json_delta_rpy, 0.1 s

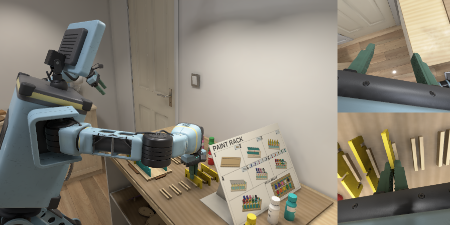R 557 -348 50, 0 0 -100, -100 -1 0, 5. L 414 396 339, 57 0 -82, -41 -86 -29, 70. Base. Camera -34 -1067 651, 52 80 -30, 84 -55 -1

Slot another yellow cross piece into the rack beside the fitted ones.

{"right": {"position": {"x": -0.7, "y": -0.5, "z": 10.5}, "grip": 0.00}}
